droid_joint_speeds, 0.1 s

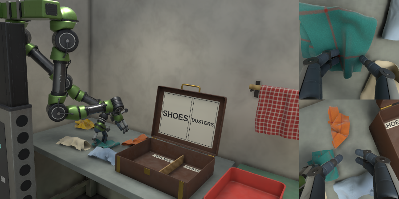R joints 27 -13 111 44 -84 70, 457 -311 933, 42 -12 -90, -26 -97 0, 30, tips 0 -24 146, 12 23 147, -12 23 147. L joints -41 37 24 25 -93 35, 417 -136 803, 0 0 -100, -100 0 0, 48, tips 0 33 146, 12 -32 146, -12 -32 146. Torso joints 756. Base. Camera -783 -1378 1532, 80 56 -23, 58 -81 5

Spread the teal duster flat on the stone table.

[0.00, 0.00, 0.00, 0.00, 0.00, 0.00, 0.76, 0.000, 0.000, 0.000, 0.000, 0.000, 0.000, 0.000, 0.000, 0.000, 0.00, 0.04, -0.09, 0.00, 0.04, -0.03, 0.62, 0.000, 0.000, 0.000, 0.000, 0.000, 0.000, 0.000, 0.000, 0.000, 0.000, 0.000, 0.000, 0.00]
